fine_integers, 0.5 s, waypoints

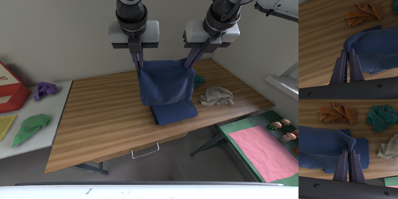R 526 -165 1136, 44 2 -90, 4 -100 0, 5. L 521 41 1137, 44 2 -90, 4 -100 0, 7. Base. Head 0 50. Camera 146 -1 1360, 64 0 -76, 0 -100 0
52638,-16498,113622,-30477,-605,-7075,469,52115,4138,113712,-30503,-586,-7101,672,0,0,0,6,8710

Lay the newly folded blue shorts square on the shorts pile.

52849,-16375,113584,-30555,-565,-7111,0,52215,4556,113619,-30444,-621,-7053,683,-1295,50,-393,7,8704
